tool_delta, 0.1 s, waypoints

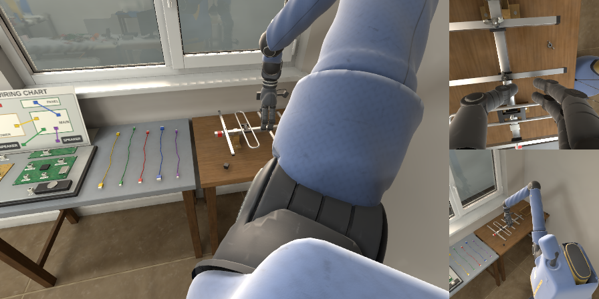R 182 533 809, 0 100 -8, 3 -8 -100, 27, tips 0 -23 175, 15 26 178, -15 26 178. Base. Head -63 40. Camera 653, 0 64 76, 100 0 0

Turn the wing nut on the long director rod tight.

R501480499500500495503t500496501i500500500m500500500 B501500500 E501500
